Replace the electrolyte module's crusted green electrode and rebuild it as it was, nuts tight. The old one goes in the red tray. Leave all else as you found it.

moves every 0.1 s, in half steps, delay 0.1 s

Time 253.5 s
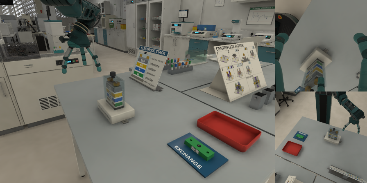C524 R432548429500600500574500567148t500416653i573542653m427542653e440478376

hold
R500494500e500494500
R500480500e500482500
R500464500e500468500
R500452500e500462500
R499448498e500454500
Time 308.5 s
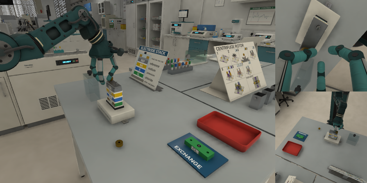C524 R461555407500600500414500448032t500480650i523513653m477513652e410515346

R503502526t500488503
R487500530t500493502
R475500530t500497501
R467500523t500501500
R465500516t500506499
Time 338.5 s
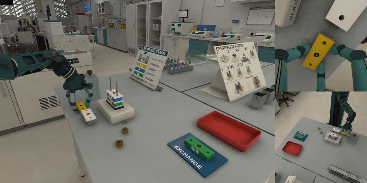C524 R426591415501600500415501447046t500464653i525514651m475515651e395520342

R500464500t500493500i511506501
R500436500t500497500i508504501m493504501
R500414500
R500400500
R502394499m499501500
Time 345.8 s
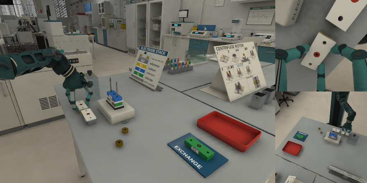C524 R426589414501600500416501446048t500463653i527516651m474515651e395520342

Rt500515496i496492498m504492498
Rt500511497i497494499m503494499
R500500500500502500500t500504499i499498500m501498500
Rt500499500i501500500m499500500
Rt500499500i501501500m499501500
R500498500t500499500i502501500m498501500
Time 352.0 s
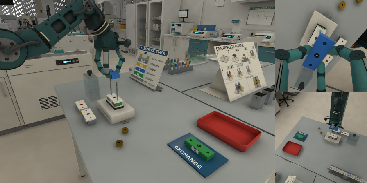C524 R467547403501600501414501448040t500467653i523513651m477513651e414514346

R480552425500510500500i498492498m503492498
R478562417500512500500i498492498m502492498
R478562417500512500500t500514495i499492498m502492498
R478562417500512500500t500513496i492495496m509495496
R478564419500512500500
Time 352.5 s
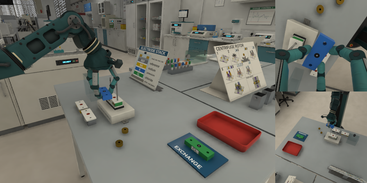C524 R461561382500600501410501457040t500468653i523513651m477513651e404522330

R481568429498510501500
R484570442498508501500
R489572458500506500500
R492572469500504500500
R495568483
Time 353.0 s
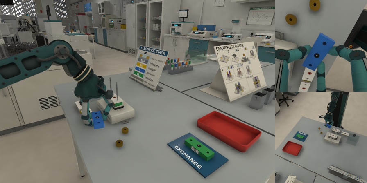C524 R457579367500600500407500464039t500467653i522513650m478513650e393526316

R498560492
R499544498
R500526500
R500510500
hold
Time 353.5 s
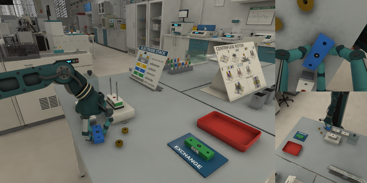C524 R457591365500600500406500465039t500467653i522513650m478513650e391526315

hold
R500500500500502500500t500511497i494497498m506496498
Rt500502498i503501500m498501500
R502500499500502500500t500492500i512507502m488507502
R502498499t500489500i515509502m485509502
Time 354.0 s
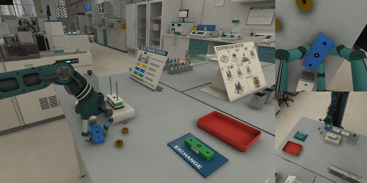C524 R457591365500600500406500465042t500466652i524514650m476514651e391526315

R500496500t500490501i514508502m486508502
R500494500t500495500i507504501m493504501
R500480500t500499500i502501500m498501500
R500460500500498500500
R500430500
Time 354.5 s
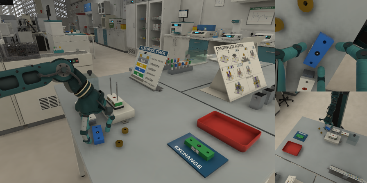C524 R457588365500600500406500466071t500456653i538522653m462522653e391526315

R500406500
R500390500
R501388504
R505394519500498500500
R510404539500494500500
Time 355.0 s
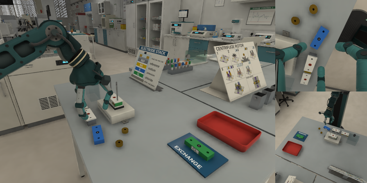C524 R457563366501600501406501465071t500456653i538522652m462522653e393526316

R518430568499490502500
R525458593499486502500
R527482607498486501500
R527494609500486500500
R527498607502486499500
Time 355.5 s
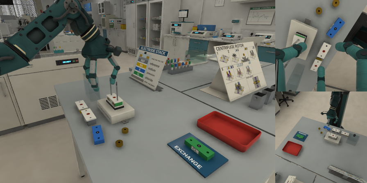C524 R462550387500600500410500456071t500456653i538522652m462522653e406521332

R526500597502486499500
R520504573502488499500
R513512548502492499500
R506534523
R502558508
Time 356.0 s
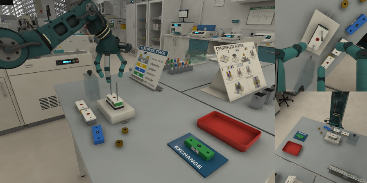C524 R467551406500600500415500447071t500456653i538522652m462522653e414514346

R499572498
R499574498
R499572498
R500568500
R500554500
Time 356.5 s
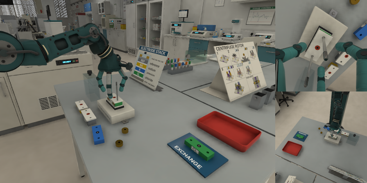C524 R468569406500600500415500447071t500456653i538522652m462522653e413515345

R500536500
R500516500
hold
hold
Rt500503500i498499500m503498500
Rt500506500i493496500m505497500
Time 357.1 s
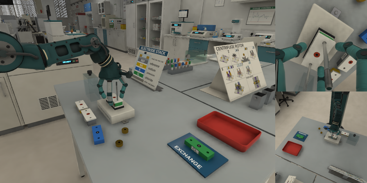C524 R468576407500600500415501447071t500456653i538522652m462522653e413515344

Ri495497500
Rt500506500i496497500m505497500
Rt500506500i496498500m505497500
Rt500504499i495497499m504497499
Rt500507497i491495497m508495497
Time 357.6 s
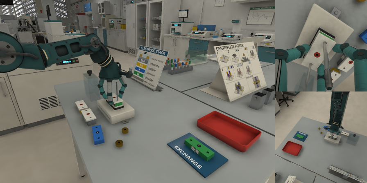C524 R468576407500600500415501447055t500464653i531518653m469518653e412515344

Rt500511496i487493495m513493495
Rt500512497
Rt500514496i490494497
R500498500t500513497i494496499m506496499
R500492500i492495497m509495497
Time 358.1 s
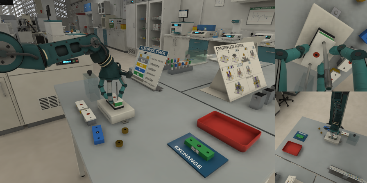C524 R467576407500600500415500447046t500463652i525514650m475515650e412515344

R500480500
R500466500
R500454500i494497498m508496497
R500448500t500512497i495497499m507496498
R500446500
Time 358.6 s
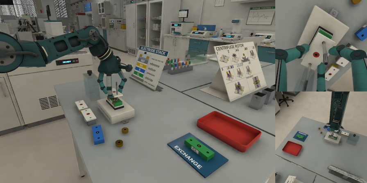C524 R467568407501600500415501447045t500463653i523513650m475514651e412515344

R501446502499498502500m506497498
R501446502t500512497i495497498
R500444500500500500500t500511497i496498498m505497498
R501444498i496498499m504498499
R499448490t500510497
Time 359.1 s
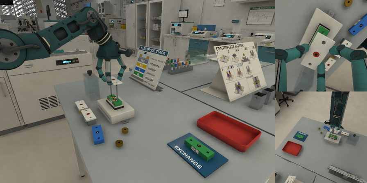C524 R467554407500600501415501447046t500462653i524514650m475514651e414514346

R493468473498504501500t500511497i495497498m505497498
R488494456498506501500
R482524434500510500500
R479542421500512500500t500512497m506497498
R476552411500512500500t500513497i494496498m506497498
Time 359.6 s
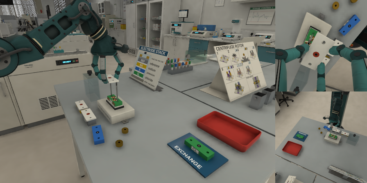C524 R464552396500600500413501451046t500462653i524514650m475514651e411517341

R478554411500512500500m507497498
R476556411498512501500
R477558415498512501500m506497498
R481562429500510500500
R485566444500508500500t500511497i496497498m505498498
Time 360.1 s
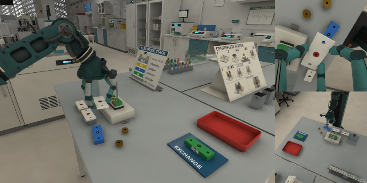C524 R459566373500600500408500461046t500462653i524514650m475514651e398525322

R490570461500506500500m504498499
R494570477500504500500m504498499
R497560490i495497498m505498498
R499544496
R499522498
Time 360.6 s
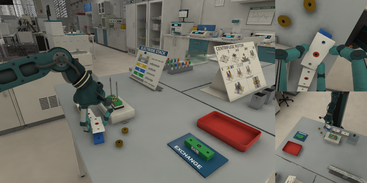C524 R457583365500600500407500464046t500462653i524514650m475514651e391526315

R500508500t500513497i494496498m506497498
Ri493495497m507497498
Rt500513496
R500500500i494495497
R499510498501502496500i494496498m506497498
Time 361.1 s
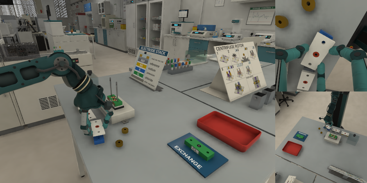C524 R457585365500600500407500464045t500462653i523514650m475514651e391526315

R497518497500504494500
R497522497501504496500i493495498m507496498
R499518498t500514496i493495497m508496497
Ri493495497
Ri493495497m507496498
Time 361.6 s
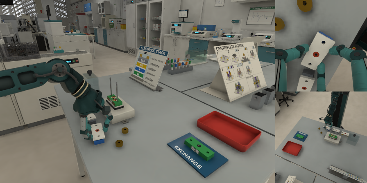C524 R456589365503600501406503467045t500462653i523513650m475514651e390526314

hold
Ri494495497m506497498
Rt500510497i495496498m505498498
R500500500500502500500t500503499i498499499m502499499
Rt500499500i501500500m499500500
Rt500499500i501501500m499501500
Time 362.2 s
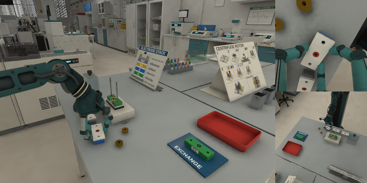C524 R456589365503600501406503467047t500461653i524514650m475514651e390526314

Rt500499500i502501500m498501500
R500498500t500499500i502501500m498501500
R500494500t500495500i507504501m493504501
R500480500t500493499i511506501m490506501
R498464501499498502500t500496499i510506501m491505501
R500438500t500501500i507504501
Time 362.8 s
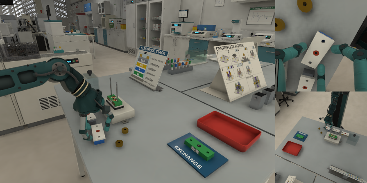C524 R457587365503600501405503468061t500455653i531518651m468518652e390526313

R501414502
R501398502499500502500i502501501
R502394506m499501501
R508400521499498504500
R511414541499494504500
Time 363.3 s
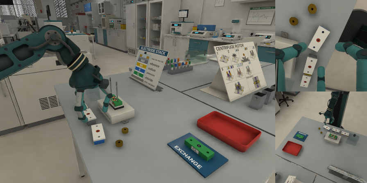C524 R456565365502600500406502467070t500456653i538522652m463521652e392526316

R520438567499488502500
R526462588499486502500
R527482600499484502500
R528492602500484500500
R527496600502484499500
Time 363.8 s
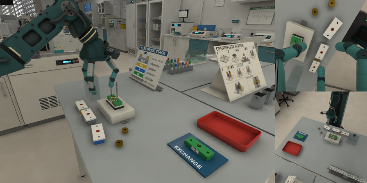C524 R461551383500600499409499458071t500456653i538522652m462522653e406522332

R526496595502486499500
R521498577502488499500
R515502556502492499500
R508514531
R503526512501498498500
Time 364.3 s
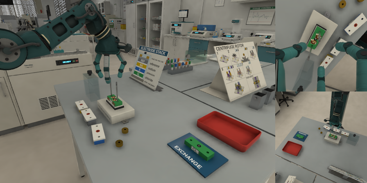C524 R467550405499600499415499447071t500456653i538522652m462522653e414514347

R500546500
R499562498
R499570498
R502572499
R500568500
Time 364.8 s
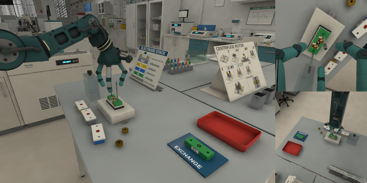C524 R468563407500600499416500446071t500456653i538522652m462522653e413515345

R500562500
R500546500
R499532498
hold
hold
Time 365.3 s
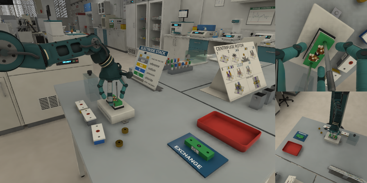C524 R468577407500600500416500446071t500456653i538522652m462522653e413515345

R501500502
hold
R500500500
Rt500503500i498499500m503498500
R500500500501500502500t500509500i493496500m508496500
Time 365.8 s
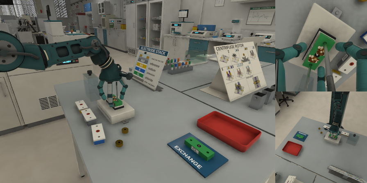C524 R468578407500600500416500446071t500456653i538522652m462522653e413515345

Rt500512500i490494500m511494500
Rt500511500i490494500m510494500
Rt500504499i495497499m506497498
Rt500507497i492495497m509495496
R500500500t500511496i488493495m513493495
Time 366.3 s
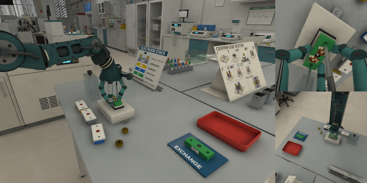C524 R468578407500600500416500446047t500467653i527516652m473515652e413515345

Rm511494496
Rt500513496m510494497
Rt500513496i494496498m507495497
Ri494495498
Ri494495498m506495497
Ri494495497m506495497
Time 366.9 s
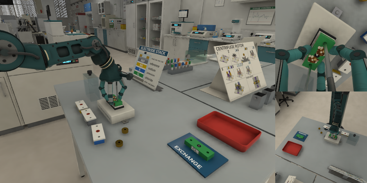C524 R468578407500600500416500446040t500468652i523514651m478513651e413515345

R500498500i494494497m506494497
R500492500i494494497m506494497
R500478500i495494498m506494498
R500464500i495494498m506493498
R500452500i495493498m505493498
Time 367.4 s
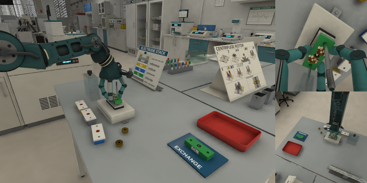C524 R468575407500600500416500446040t500468652i523513651m477513651e413515345

R500446500i495493498m505493497
R500442500i495493498m505493497
R500442500i495492497m505492497
R500444500i495492497m505492497
R500444500i496492497m504492497
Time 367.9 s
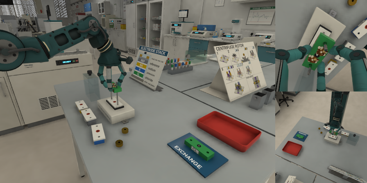C524 R468561407500600500416500446040t500468652i523513651m478513651e413515345

R502444499i496492498m504492498
R503444497i496492498m504492498
R511448489498504501500i497492498m504492498
R523456477500506500500i496492498m504492498
R542482458500510500500i497492498m504492498
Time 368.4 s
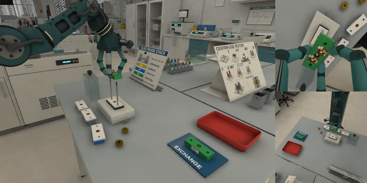C524 R469546405500600500415500448040t500468652i523514651m477513651e416513348

R558508439500516500500i497492498m503492498
R569524425498518501500i497491498m503491497
R574528420500520500500i497491498m503491497
R576528420500520500500i497491498m503491498
R574530422500520500500i498491498m502491498
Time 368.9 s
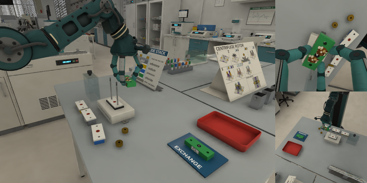C524 R486550388499600500408500461040t500468652i523514651m478513651e421513341

R575528424500518500500i498491498m502491498
R574528422499518498500i498491498m503491498
R576528420499520498500i498491498m503491498
R576528420499520498500i498491498m503491498
R574528422499520498500i498491498m503491498
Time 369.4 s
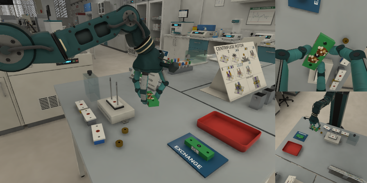C524 R505557367499600500402499478040t500468652i523514651m477513651e430511334

R574528422499520498500i498491498m502491498
R571526425499518498500i498491498m502491498
R565524433499516498500i498491498m503491498
R549518450499514498500i498491498m503491498
R532512466499510498500i498491498m502491498
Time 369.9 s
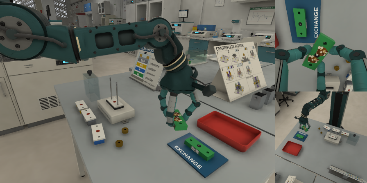C524 R524565348499600500400499494040t500468652i523514651m477513651e442504328

R516504483i498491498m502491498
Ri498491498m503491498
Ri498491498m503491498
Ri498491498m502491498
Ri498491497m502491497
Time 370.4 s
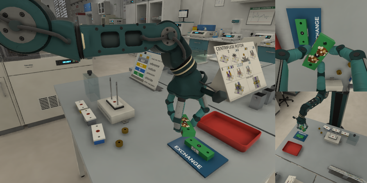C524 R527566345500600500400500497040t500468652i523514651m477513652e446501327

Ri498491497m502491497
Ri498491498m502491498 B503500500
Ri498491498m502491498 B512500500
Ri498491498m502491498 B526500500
R505504503t500513495i498491498m502491498 B540500499
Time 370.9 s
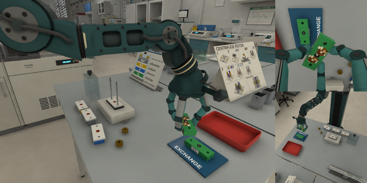C524 R528565346500600500400500497040t500468652i524514651m477513651e447501328

Ri498491498m502491498 B551500499
Ri498491498m502491498 B559500499
Ri498491498m503491498 B563500499
Ri498491498m503491498 B565500499
Ri498491498m502491498 B563500499
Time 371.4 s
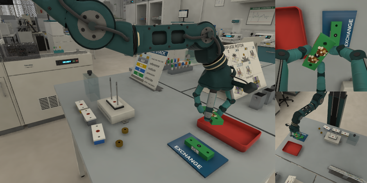C524 R555566360500600500400500497040t500468652i524514651m477513651e471501340

Ri498491498m502491498 B558500499
Ri498491498m502491498 B549500499
Ri498491498m502491498 B538500499
Ri498491498m502491498 B525500500
Ri498491499m502491498 B512500500
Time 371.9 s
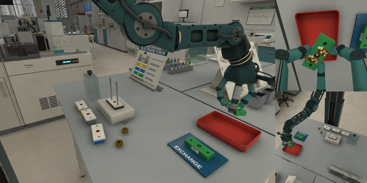C524 R579567372499600500400499497040t500468652i524514651m477513651e495501353

Rt500514496i498491499m502491498
Ri498491498m502491498
Ri497491498m502491498
Ri497491498m502491498
Ri498491498m502491498
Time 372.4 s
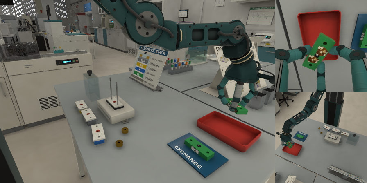C524 R579565372500600500400500498040t500468652i524514651m477513651e498501355

Ri498491498m502491498
Ri498491498m502491498
Ri497491498m502491498
Rt500514495i497491498m502491498
Ri498491498m502491498
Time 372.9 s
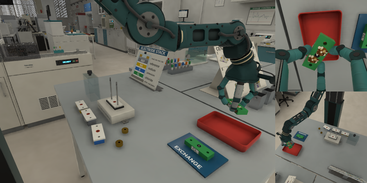C524 R579566372500600500400500497040t500468652i524514651m477513651e498501355

R502504501i498491498m502491498
R500516500i497491498m502491498e500516500
R500532500i497491498m502491498e500534500
R498546499i497491498m502491498e500546500
R500548500i497491498m502491498e500544500
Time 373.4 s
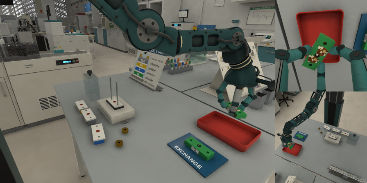C524 R579571372500600500400500497040t500468652i524514651m477513651e498504355

R500542500i497491498m502491498e500542500
R500528500i497491498m502491498e500538500
R500512500i497491497m502491498
Ri497491497m502492498
R500498500i498491498m502492498
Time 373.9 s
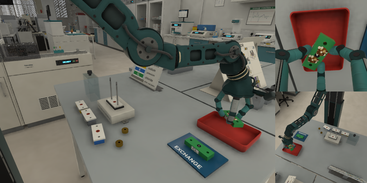C524 R579578372500600500400500497040t500468652i523514651m477513651e498514355

Ri498491498m502491498
Ri498491498m502491498
R501504502i498491498m502491498
R502520501i498491498m502491498
R503536503501498498500i498491498m502491498
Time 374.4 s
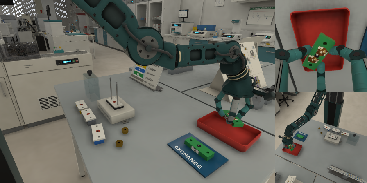C524 R579579373500600500400500497040t500468652i524514651m477513651e498513355

R502546501i498491498m502491498
R502548499i498491498m502491498
R500536500i498491498m502491498
R498522501i498491498m502491498
R500508500i498491498m502491498
